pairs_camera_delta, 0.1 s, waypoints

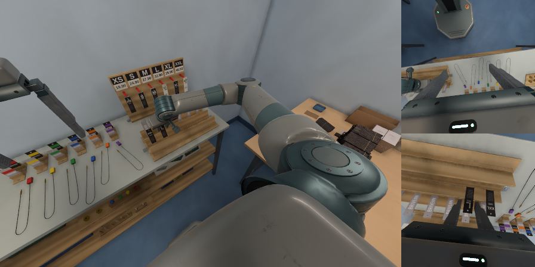R -210 -34 735, -30 25 92, -81 44 -38, 39. L -354 27 303, 0 66 75, -80 45 -39, 128. Base. Camera 619, 0 -66 -75

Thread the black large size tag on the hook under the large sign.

R: position x=-1 y=+0 z=+0 rotation rx=+0.3 ry=-0.3 rz=+0.1 grip=-15 | L: position x=+0 y=+0 z=+0 | base forward=+0 left=+0 turn_left=+0.0
